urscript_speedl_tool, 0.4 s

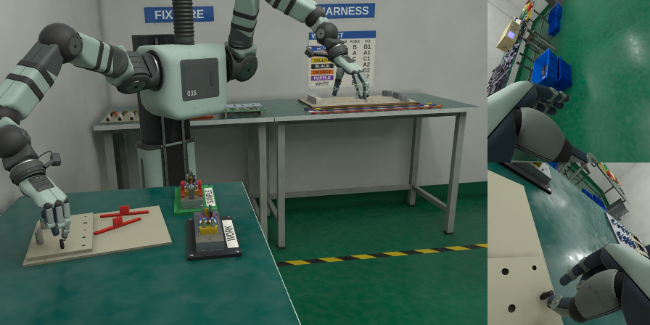R -373 365 813, 6 100 -3, 79 -7 -61, 8, tips 12 24 105, 13 54 105, 6 37 62, -8 34 55. L 310 180 1356, 0 100 0, -66 0 75, 81, tips 13 10 103, 18 -89 104, 3 -89 105, -11 -90 102. Base. Camera 416, -1 27 96, 100 3 0

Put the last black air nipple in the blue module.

speedl(in_tool([0.002, -0.002, 0.037, 0.00, 0.00, 0.00]), a=5) # right
rq_move(229) # right
set_thumb([0.000, 0.000, 0.000]) # right
set_index([0.000, 0.000, 0.000]) # right
set_middle([0.000, 0.000, 0.000]) # right
set_ring([0.000, 0.000, 0.000]) # right
speedl(in_tool([0.000, 0.000, 0.000, 0.00, 0.00, 0.00]), a=5) # left
rq_move(0) # left
set_thumb([0.000, 0.000, 0.000]) # left
set_index([0.000, 0.000, 0.000]) # left
set_middle([0.000, 0.000, 0.000]) # left
set_ring([0.000, 0.000, 0.000]) # left
set_base([0.000, 0.000, 0.000])
